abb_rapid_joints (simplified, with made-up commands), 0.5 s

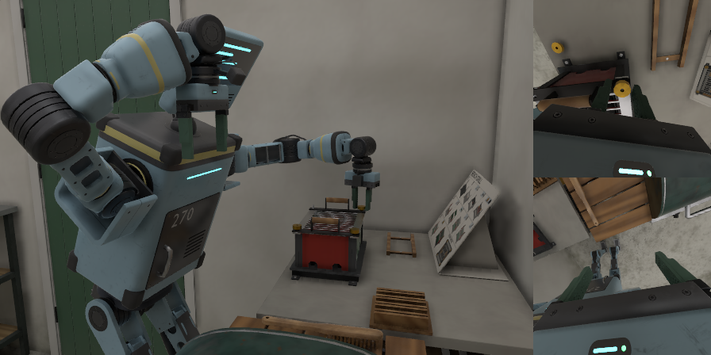R joints 160 54 -90 110 -47 115 -114, 325 -266 442, 0 0 -100, 0 -100 0, 110. L joints 111 74 -84 93 90 -96 96, 467 495 163, 0 0 -100, 98 -22 0, 36. Torso joints 450. Base. Camera 772 -968 532, -41 90 -18, 91 41 -2
T_ROB_R: MoveAbsJ [160.0,54.1,-89.9,109.9,-46.9,114.8,-114.1], v10, fine, tool0;
T_ROB_R: g_MoveTo 110.0;
T_ROB_L: MoveAbsJ [111.4,74.3,-84.3,92.8,90.3,-95.7,96.0], v10, fine, tool0;
T_ROB_L: g_MoveTo 36.0;
Set_torso [450.1];
Set_base [0.0,0.0,0.0];

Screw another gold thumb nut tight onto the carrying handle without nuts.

T_ROB_R: MoveAbsJ [159.9,54.1,-90.0,110.0,-47.0,114.8,-114.2], v10, fine, tool0;
T_ROB_L: MoveAbsJ [111.5,74.3,-84.7,92.8,90.4,-95.5,155.4], v10, fine, tool0;
